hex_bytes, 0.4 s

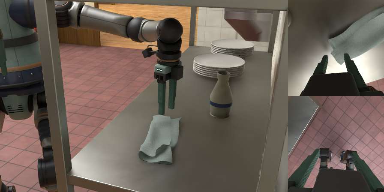R -413 259 786, 0 100 0, -98 0 -20, 80. L 67 393 855, -1 100 1, -62 0 -78, 40. Camera 432, 0 38 92, 100 0 0

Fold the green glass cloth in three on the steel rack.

80080080080080080000081383D9507C882381A800
